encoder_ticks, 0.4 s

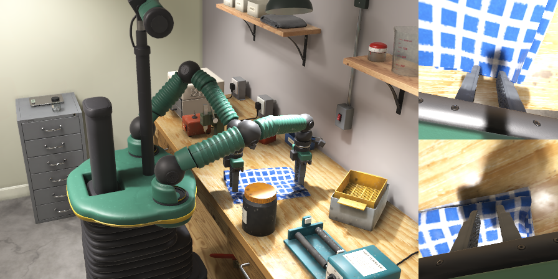R joints 8 65 40 47 -37 78 31, 651 -124 939, -1 0 -100, -16 -99 0, 30. L joints -3 36 50 109 -35 52 61, 367 -80 940, -1 0 -100, -16 -99 0, 30. Torso joints 635. Base. Camera -355 -1656 1964, 33 84 -42, 93 -36 0
2138,2788,2509,2581,1626,2932,2395,30,2008,2459,2612,3287,1652,2635,2747,30,635,0,0,2048

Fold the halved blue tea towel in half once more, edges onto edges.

2167,2790,2504,2615,1625,2899,2384,30,1965,2495,2602,3264,1621,2633,2789,30,635,0,0,2048
